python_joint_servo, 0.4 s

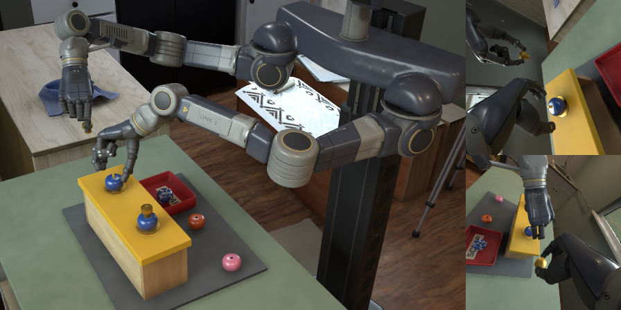R joints 55 93 -62 52 108 -96 -57, 556 -371 248, 0 0 -100, 49 87 0, 10, tips 15 30 124, 15 65 125, 7 45 63, -10 43 56, -22 42 51. L joints -17 93 -81 52 67 -58 -13, 576 -231 190, 45 11 -89, -24 97 0, 60, tips 14 -9 125, 24 -84 126, 6 -83 125, -10 -41 58, -22 -41 54. Torso joints 525. Base. Camera 1108 769 957, -56 -62 -54, -75 66 3
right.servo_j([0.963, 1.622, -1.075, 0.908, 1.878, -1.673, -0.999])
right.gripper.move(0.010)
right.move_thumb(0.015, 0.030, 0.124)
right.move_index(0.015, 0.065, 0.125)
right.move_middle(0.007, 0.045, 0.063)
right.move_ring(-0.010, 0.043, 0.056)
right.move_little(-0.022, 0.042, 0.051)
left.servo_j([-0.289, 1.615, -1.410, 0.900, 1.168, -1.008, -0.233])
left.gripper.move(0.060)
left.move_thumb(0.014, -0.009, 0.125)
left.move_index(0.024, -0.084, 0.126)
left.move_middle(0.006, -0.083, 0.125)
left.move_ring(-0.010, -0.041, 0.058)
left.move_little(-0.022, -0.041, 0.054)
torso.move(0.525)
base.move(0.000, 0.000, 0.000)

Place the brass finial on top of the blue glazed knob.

right.servo_j([0.913, 1.618, -1.077, 0.971, 1.874, -1.650, -0.940])
right.gripper.move(0.000)
right.move_thumb(0.016, 0.041, 0.122)
right.move_index(0.016, 0.055, 0.122)
right.move_ring(-0.010, 0.043, 0.055)
right.move_little(-0.021, 0.041, 0.052)
left.servo_j([-0.176, 1.684, -1.351, 0.939, 1.265, -1.144, -0.112])
left.gripper.move(0.068)
left.move_thumb(0.015, -0.005, 0.124)
left.move_index(0.024, -0.089, 0.125)
left.move_middle(0.007, -0.088, 0.125)
left.move_ring(-0.010, -0.041, 0.064)
left.move_little(-0.021, -0.039, 0.058)
torso.move(0.523)
